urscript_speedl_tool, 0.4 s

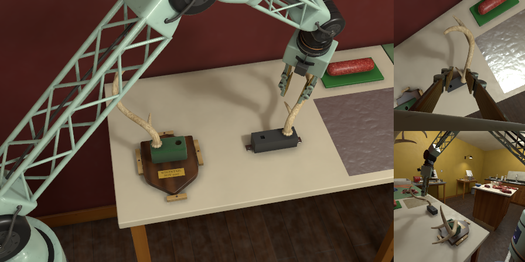R 271 1128 1152, -7 97 23, 89 17 -43, 42. Camera 1312, -2 75 66, 100 2 0

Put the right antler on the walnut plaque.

speedl(in_tool([0.042, 0.062, 0.080, 0.00, -0.03, 0.21]), a=5)
rq_move(194)
